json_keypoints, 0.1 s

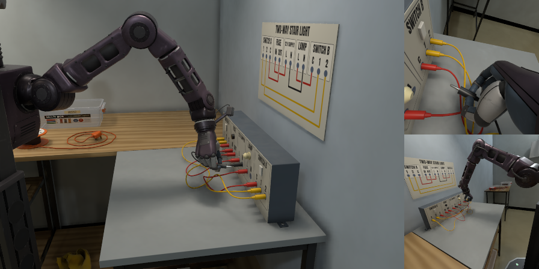R 118 -635 895, 23 -33 -92, -96 7 -26, 2, tips 15 28 90, 15 47 92, 5 38 53, -9 35 48, -18 35 43. Base. Camera -782 -731 1309, 93 15 -32, 16 -99 0
{"arm": {"points": [90.7, -595.0, 1005.0, 128.3, -635.8, 898.0, 107.3, -634.3, 892.3], "thumb": [14.5, 28.3, 90.0], "index": [15.5, 47.2, 91.6], "middle": [5.3, 38.1, 52.7], "ring": [-8.8, 34.9, 47.5], "little": [-18.3, 34.8, 43.2]}, "base": [0.0, 0.0, 0.000]}

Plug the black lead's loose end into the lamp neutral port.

{"arm": {"points": [81.1, -622.2, 989.6, 127.6, -655.1, 883.5, 108.5, -657.5, 877.9], "thumb": [16.8, 44.2, 81.5], "index": [18.7, 31.8, 81.7], "middle": [5.3, 38.1, 52.6], "ring": [-8.9, 35.1, 47.2], "little": [-18.0, 34.9, 43.2]}, "base": [0.1, -0.2, 0.000]}
